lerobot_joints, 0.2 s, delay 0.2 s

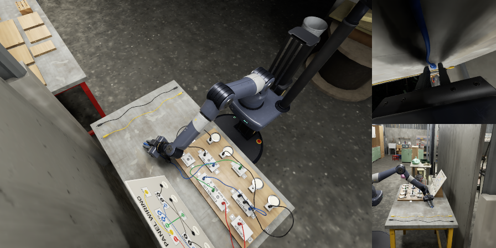R joints -3 74 51 -70 55 -68, 736 -139 17, 34 -75 -56, 91 42 0, 23. Torso joints 530. Base. Camera 841 326 1008, -32 -39 -87, -80 60 3
{"j1.pos": -2.7, "j2.pos": 74.2, "j3.pos": 51.2, "j4.pos": -69.9, "j5.pos": 54.7, "j6.pos": -67.8, "grip.pos": 21, "t1.pos": 529.8, "forward.pos": 0.0, "left.pos": 0.0, "turn_left.pos": 0.0}

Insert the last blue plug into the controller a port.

{"j1.pos": -2.7, "j2.pos": 74.5, "j3.pos": 51.1, "j4.pos": -70.1, "j5.pos": 54.6, "j6.pos": -67.5, "grip.pos": 21, "t1.pos": 529.8, "forward.pos": 0.0, "left.pos": -0.2, "turn_left.pos": 0.0}
